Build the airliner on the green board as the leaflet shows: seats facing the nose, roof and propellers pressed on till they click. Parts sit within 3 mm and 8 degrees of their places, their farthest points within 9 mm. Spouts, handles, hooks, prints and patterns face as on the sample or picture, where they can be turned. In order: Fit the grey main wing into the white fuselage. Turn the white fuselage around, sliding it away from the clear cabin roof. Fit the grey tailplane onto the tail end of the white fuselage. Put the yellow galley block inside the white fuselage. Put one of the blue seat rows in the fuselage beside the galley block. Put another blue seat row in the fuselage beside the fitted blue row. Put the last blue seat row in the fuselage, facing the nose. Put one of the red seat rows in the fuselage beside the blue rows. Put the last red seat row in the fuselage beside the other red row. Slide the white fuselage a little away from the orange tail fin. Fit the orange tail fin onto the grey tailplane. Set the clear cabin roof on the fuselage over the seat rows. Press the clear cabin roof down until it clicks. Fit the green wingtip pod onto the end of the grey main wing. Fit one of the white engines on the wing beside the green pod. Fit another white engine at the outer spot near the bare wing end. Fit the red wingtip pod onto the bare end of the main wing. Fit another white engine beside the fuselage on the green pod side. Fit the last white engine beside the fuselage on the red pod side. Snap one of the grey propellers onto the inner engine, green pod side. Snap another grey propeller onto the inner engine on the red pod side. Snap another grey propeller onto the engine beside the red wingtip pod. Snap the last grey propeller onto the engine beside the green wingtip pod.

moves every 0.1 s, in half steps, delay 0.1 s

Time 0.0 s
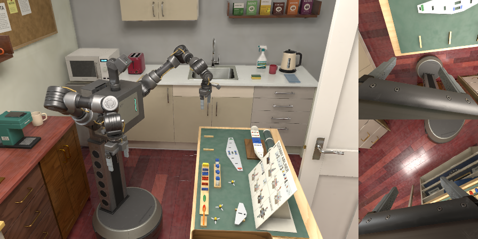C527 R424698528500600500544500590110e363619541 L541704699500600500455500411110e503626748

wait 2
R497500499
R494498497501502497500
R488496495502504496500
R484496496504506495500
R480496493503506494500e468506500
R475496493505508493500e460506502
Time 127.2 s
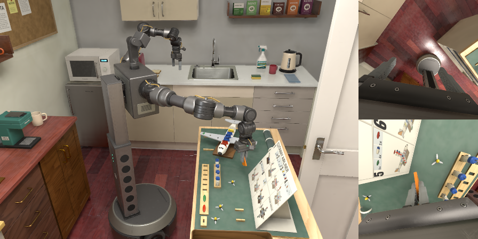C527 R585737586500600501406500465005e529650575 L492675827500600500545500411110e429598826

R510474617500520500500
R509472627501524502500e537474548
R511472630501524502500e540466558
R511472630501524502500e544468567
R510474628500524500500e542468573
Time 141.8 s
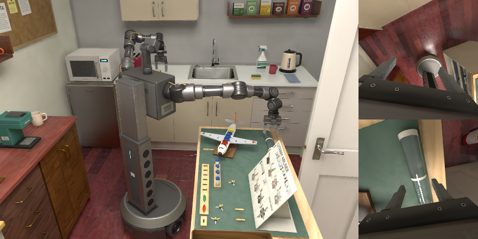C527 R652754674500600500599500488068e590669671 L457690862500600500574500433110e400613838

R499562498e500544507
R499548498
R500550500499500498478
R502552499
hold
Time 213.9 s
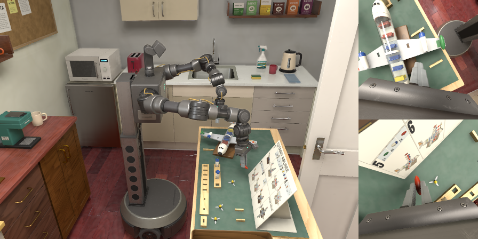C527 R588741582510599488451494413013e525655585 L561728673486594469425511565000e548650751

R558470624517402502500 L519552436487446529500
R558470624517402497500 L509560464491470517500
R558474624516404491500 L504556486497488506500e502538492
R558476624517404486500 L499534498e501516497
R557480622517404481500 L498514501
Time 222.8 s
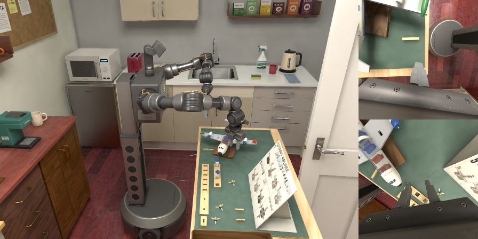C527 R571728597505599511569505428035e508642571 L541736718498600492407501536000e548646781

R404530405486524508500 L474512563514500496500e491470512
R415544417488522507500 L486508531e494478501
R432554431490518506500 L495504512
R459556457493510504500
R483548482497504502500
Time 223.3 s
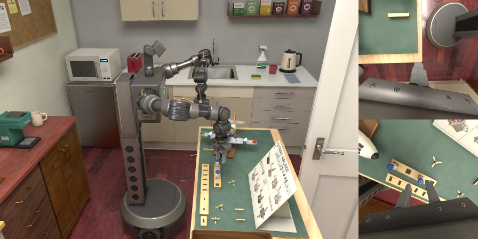C527 R550738576501600501555500416035e495649560 L536738728500600500407501536000e547642783

R496530498
hold
hold
hold
hold
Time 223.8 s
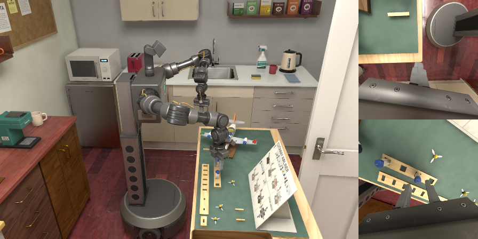C527 R549743575500600500554500416035e495650559 L537738729500600500407500536000e547642783

L500500500
R498498501
hold
hold
hold
hold
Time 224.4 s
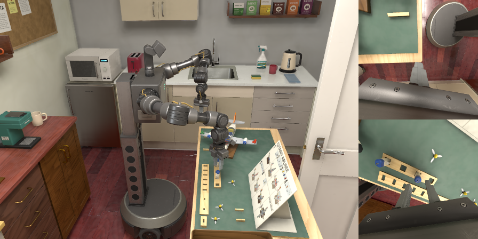C527 R549743575500600500554500416035e495650559 L536738729500600500407500536000e547642783

R499518503
R500536504500502500500e505526497
R499552503e511538498
R501558502e511544498
R500550500e505536497
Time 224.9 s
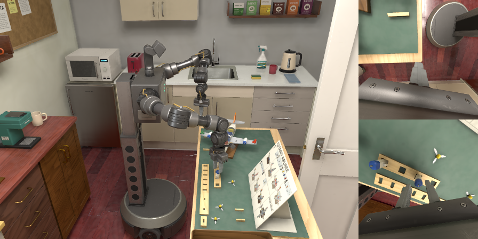C527 R549752576500600500553500415035e496657559 L537738729500600500407500536000e547642783

R500536500e503528498
R500516500e502518499
hold
hold
R498500501500500500480
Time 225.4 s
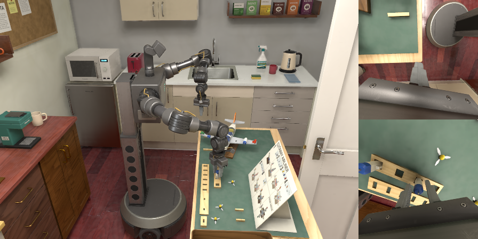C527 R549757576500600500553500415035e497661559 L537738729500600500407500536000e547642783

hold
R500500500
hold
hold
hold
R500500500500518500493
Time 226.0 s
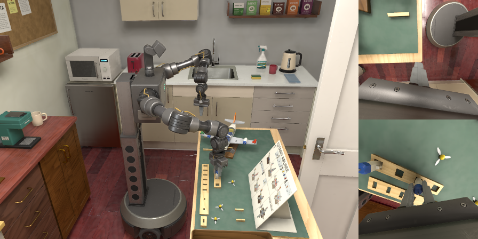C527 R549757576500600500553500415021e497661559 L537738729500600500407500536000e547642783

R500500500500538500504
R500500500500564500500
R500500500500580500500
R500500500500590500500
R500500500500592500500
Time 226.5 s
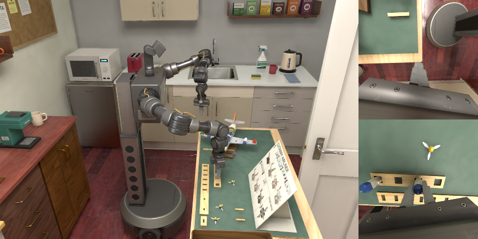C527 R549757576500600500502500400021e496663558 L537738729500600500407500536000e547642783

R500500500500592500500e500504500
R500500500500592500500
R501500502500592500500
R498500501500594500500
R498500501500594500500
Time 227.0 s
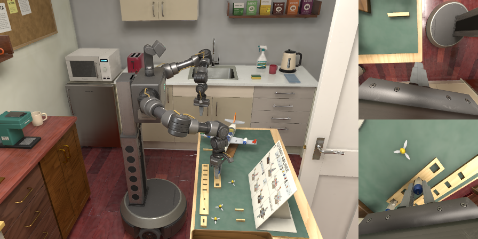C527 R549757576500600500430500429021e496665557 L537738729500600500407500536000e547642783

R500500500500594500500
R500500500500592500500e501504502
R500500500500588500500
R500500500500574500500
R500500500500556500500e500500500
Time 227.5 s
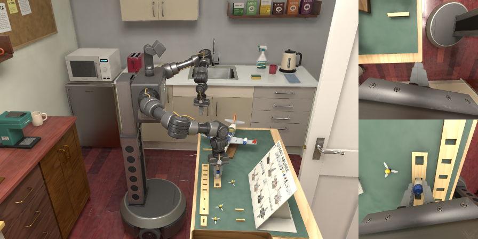C527 R549757576500600500400500497021e495667557 L537738729500600500407500536000e547642783

R500500500500530500500
R500500500500512500500
hold
hold
R498500501500500500515
hold
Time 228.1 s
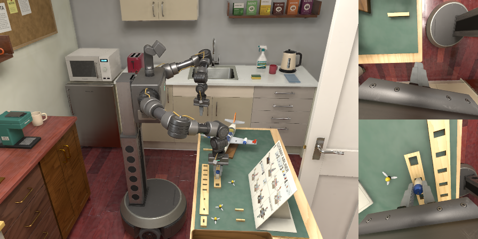C527 R549757576501600500401501511021e495666557 L537738729500600500407500536000e547642783

hold
hold
R500500500503498501500
R502500499509498499500
R501500497520500498500
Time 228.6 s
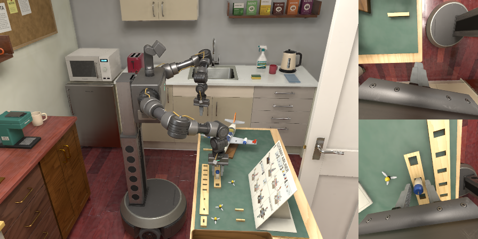C527 R549757576500600502401500510036e495667557 L537738729500600500407500536000e547642783

R499502494533500497500
R498502492546500496500
R498500489554500494500
R498498489556500493500
R498496489554500494500
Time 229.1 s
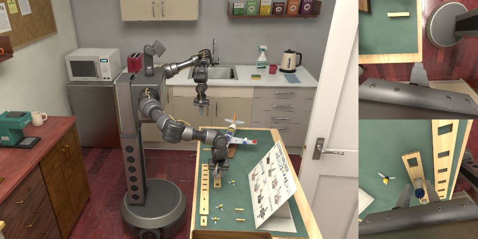C527 R548757574504590544401500510036e488671553 L536738729500600500407500536000e547642783

R498496489552500493500
R499496491543500494500
R499496494530500496500
R502496499515500498500
R500498500
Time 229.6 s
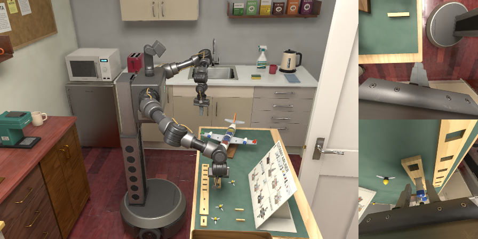C527 R548756572507575566401500510036e491676555 L537738729500600500407500536000e547642783

hold
hold
hold
hold
R502508511501500502500
R501516518
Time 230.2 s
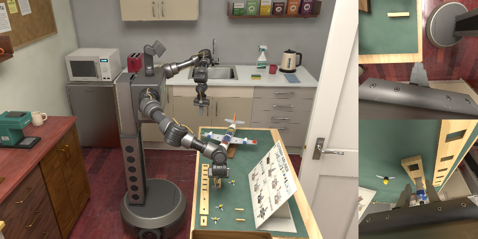C527 R548757572507574566401500510036e492676555 L537738729500600500407500536000e547642783

R502520520
R502516515
R502510511
hold
hold
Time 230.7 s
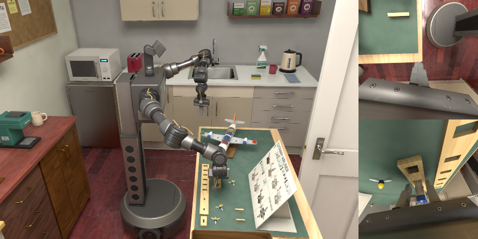C527 R549760576507574567401500510036e491678555 L537738729500600500407500536000e547642783

R500498500500500500473
hold
hold
hold
hold
hold
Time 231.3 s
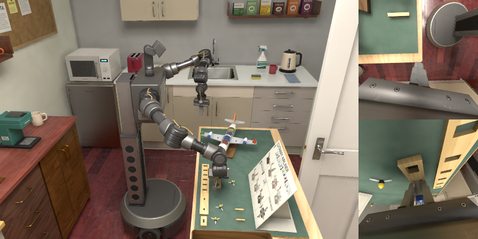C527 R549760576507574567401500510019e491678555 L537738729500600500407500536000e547642783

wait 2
R498488501e494486497
R498474501
R498456501
R500446500
R500450500
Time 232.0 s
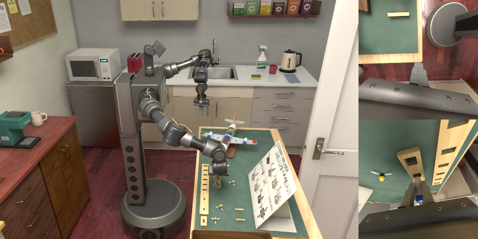C527 R549753576507574567401500511019e489673554 L537738729500600500407500536000e547642783

R498464501
R498480501
hold
R500498500
hold
hold
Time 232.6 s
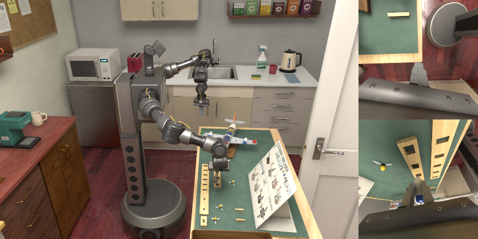C527 R549748576507574567401500510019e489671554 L537738729500600500407500536000e547642783

B500500495
B500500482
L499500498 B500500464
R495500496 B500500449
R494502494502502499500 B500500441
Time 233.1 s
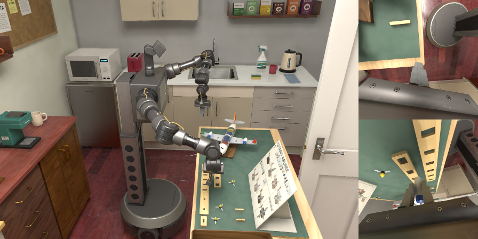C527 R532748563515574565403499522019e474671549 L539738716500600500412500547000e554642771

L498498497 B500500442
B500500450
B500500464
R503498505 B500500482
R505498504
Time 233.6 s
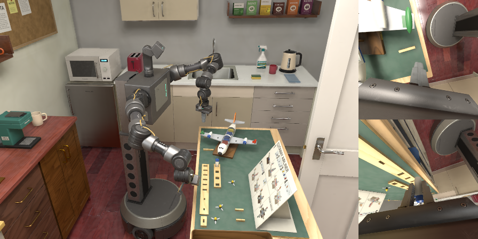C527 R511748550524574563407500536019e447671545 L539738701500600500419500559000e563642751

L502500503
hold
hold
hold
R507494517497490490500
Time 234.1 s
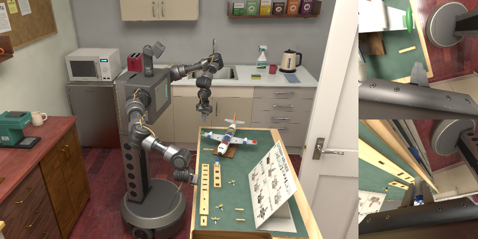C527 R512748551524574563407500536019e448671545 L539738702500600500419500559000e563642751

R517488541492476479500
R530482573488458463500
R541476594484444452500
R548472611482434441500
R553468620481428435500
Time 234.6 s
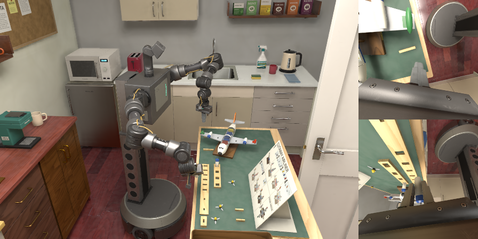C527 R520743569524573564406533498019e445671544 L539738702500600500419500559000e563642751

R553470624479426431500
R554470626479426431500e535488505
R554472628478426430500
R554472628478426430500
R555474627478426430500
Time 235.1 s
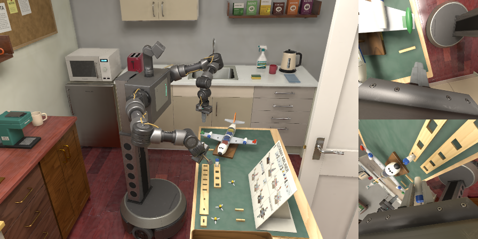C527 R533736600525571566459569441019e454669546 L539738702500600500419500559000e563642751

R554476626478426430500
R554478626478428430500
R555480627477428428500e588488537
R555482627477428428500e594486547
R554486626477428428500e596488553
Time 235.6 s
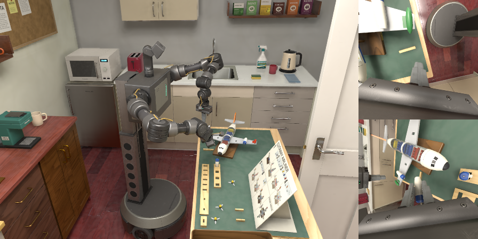C527 R547731631525569568544554428019e475667554 L539738702500600500419500559000e563642752

R554492626477428428500e596492558
R553502620478432430500e592496563
R546518603481444439500e578506559
R534532579486458452500
R518542543491476473500
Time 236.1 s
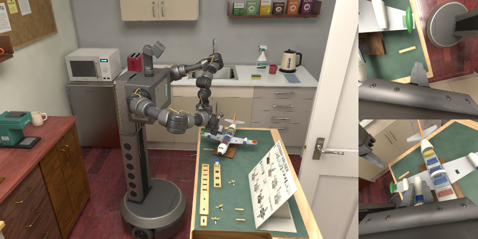C527 R559734660526567569593502463019e496667569 L539738702500600500419500559000e563642751

R506542515
R502530499
R499514498500500500500
hold
hold
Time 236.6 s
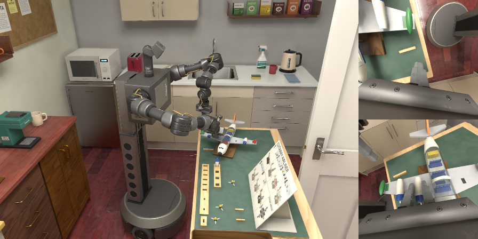C527 R560739661526567569594500465019e498671571 L539738702500600500419500559000e563642751

R501506502
R501514502500498500500
R500516500
R502514499
R500512500
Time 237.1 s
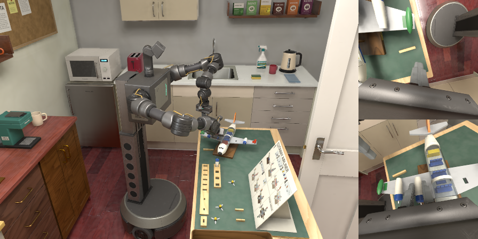C527 R560742661526567569594500466019e499673572 L539738702500600500419500559000e563642751

R500512500
R500508500
hold
hold
R496506498
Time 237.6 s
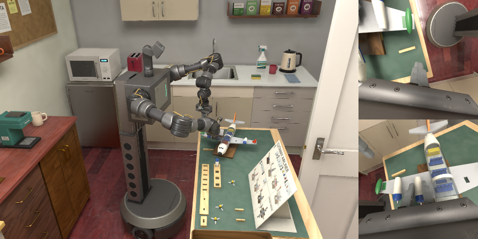C527 R560743661526567570594500466019e499674572 L539738702500600500419500559000e563642751

R493506495
R495506496
R497506495
R501506497
R502506499
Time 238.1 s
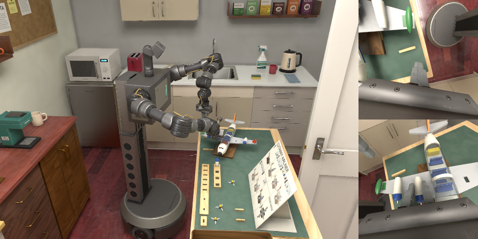C527 R560743661526566570594499466019e498674572 L539738702500600500419500559000e563642752

R501506502
R499506503
R498506504
R495506503498500501500
R492506502
R493506500
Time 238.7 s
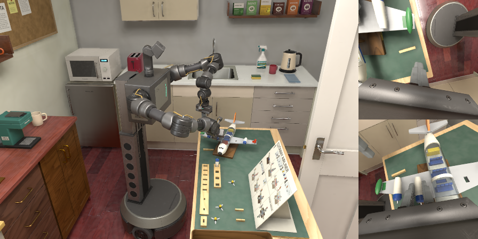C527 R560743661527567569594499465019e498674572 L539738702500600500419500559000e563642751

hold
R497506499
hold
hold
hold
R497496499
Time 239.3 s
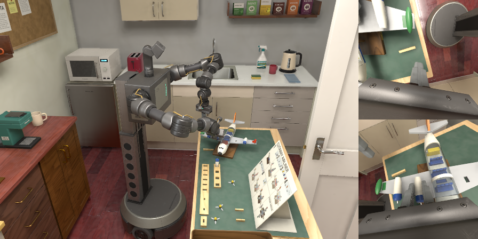C527 R560743661526567570594499465019e498674572 L539738702500600500419500559000e563642751

R497486499500500500500
R498484501
hold
hold
hold
